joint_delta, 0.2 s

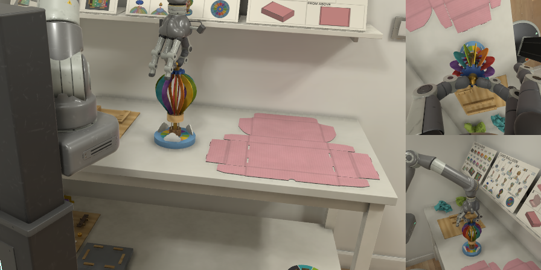R joints -47 30 -57 101 6 76 140, 586 32 276, 0 0 -100, -100 -1 0, 13, tips 0 -20 158, 30 96 176, 0 16 160, -30 96 176. Torso joints 780. Base. Camera -609 -752 666, 80 45 -41, 51 -86 5

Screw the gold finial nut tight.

R503501502500500499495499t500499500i500500500r500500500 B500500500
